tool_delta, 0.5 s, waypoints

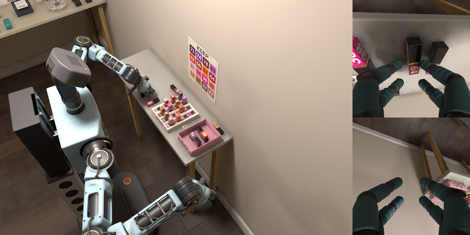R 60 1042 471, 28 88 37, -80 0 60, 27, tips 19 -22 131, 19 21 131, -19 21 131, -19 -21 131. L -201 1193 1152, 27 88 40, -57 -19 80, 26, tips 19 21 131, 19 -21 131, -19 -21 131, -19 21 131. Base. Camera 1228, -3 78 62, 100 4 0

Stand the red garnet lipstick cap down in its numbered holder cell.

R500500500500500500501t500500500i500500500m500500500r500500500 L482498483519500490501t500500500i500500500m500500500r500500500
